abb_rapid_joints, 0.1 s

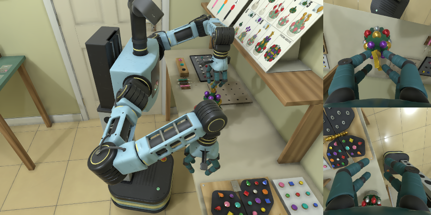R joints 139 96 -112 118 -81 115 26, 337 -422 1004, 0 0 -100, -100 1 0, 32, tips 19 -24 131, 19 24 131, -19 23 131, -19 -24 131. L joints 110 19 -82 98 -69 101 -163, 391 7 1046, 0 0 -100, -42 91 0, 22, tips 19 19 131, 19 -19 131, -19 -19 131, -19 19 131. Torso joints 614. Base. Camera 278 -834 1601, -12 75 -65, 99 16 0
T_ROB_R: MoveAbsJ [138.6,96.1,-112.3,118.5,-81.3,115.2,26.1], vmax, fine, tool0;
T_ROB_R: g_MoveTo 31.9;
T_ROB_R: Set_thumb [18.6,-24.0,130.9];
T_ROB_R: Set_index [18.6,24.1,130.9];
T_ROB_R: Set_middle [-18.6,23.5,130.8];
T_ROB_R: Set_ring [-18.6,-23.6,130.9];
T_ROB_L: MoveAbsJ [110.0,19.1,-82.0,97.7,-69.1,101.0,-163.5], vmax, fine, tool0;
T_ROB_L: g_MoveTo 21.7;
T_ROB_L: Set_thumb [19.0,19.3,130.6];
T_ROB_L: Set_index [18.6,-18.6,131.0];
T_ROB_L: Set_middle [-18.6,-19.2,131.5];
T_ROB_L: Set_ring [-18.6,18.9,131.1];
Set_torso [614.5];
Set_base [0.0,0.0,0.0];

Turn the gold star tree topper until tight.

T_ROB_R: g_MoveTo 31.5;
T_ROB_R: Set_thumb [18.2,-23.3,131.0];
T_ROB_R: Set_index [18.6,24.0,130.9];
T_ROB_R: Set_middle [-18.6,23.4,130.8];
T_ROB_R: Set_ring [-18.6,-23.2,130.9];
T_ROB_L: MoveAbsJ [109.8,19.1,-81.9,97.7,-69.3,101.1,-164.7], vmax, fine, tool0;
T_ROB_L: g_MoveTo 20.5;
T_ROB_L: Set_index [18.6,-17.3,131.2];
T_ROB_L: Set_middle [-18.6,-19.1,131.5];
T_ROB_L: Set_ring [-18.6,16.5,130.4];
Set_base [0.1,-0.1,0.0];
